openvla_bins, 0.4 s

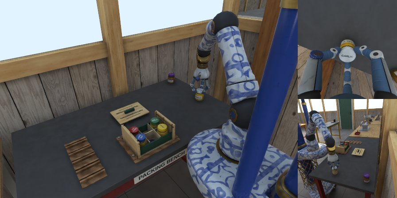R 309 -53 1207, 5 86 52, -55 -41 73, 37, tips 0 -26 146, 23 13 146, -23 14 146. Base. Camera 660, -5 -85 -52

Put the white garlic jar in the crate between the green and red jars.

127 108 116 128 128 128 40 128 125 130 132 130 131 124 130 131 128 128 128
